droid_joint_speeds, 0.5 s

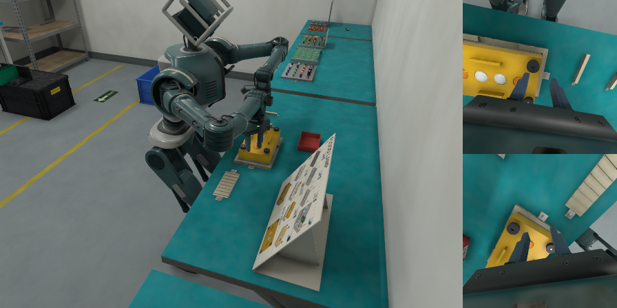R joints 89 42 -92 129 -92 88 -50, 331 -123 100, 0 0 -100, -68 -73 0, 42. L joints 94 40 -98 134 -91 84 90, 301 111 99, 0 -1 -100, 6 100 -1, 42. Torso joints 347. Base. Camera 583 -1194 826, -25 78 -57, 95 32 2

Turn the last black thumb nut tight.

[0.03, -0.13, 0.02, -0.27, 0.04, 0.01, -1.94, 0.62, 0.02, -0.11, 0.03, 0.08, 0.03, 0.00, 1.98, 0.62, -0.012, 0.000, 0.000, 0.000]
